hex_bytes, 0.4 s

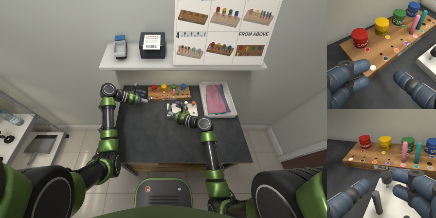R 62 675 453, -32 40 86, 94 0 34, 26, tips 0 -22 145, 12 21 146, -12 21 147. L -109 671 526, 53 62 59, 74 0 -67, 29, tips 0 24 145, 12 -22 147, -12 -23 147. Base. Head 0 57. Camera 787, 0 84 54, 100 0 0

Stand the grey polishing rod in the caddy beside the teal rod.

6B87AB8C67C281F812D6580081C8008007E58018007E4801800800800800800800C41800800800800800800800800800800800800800800
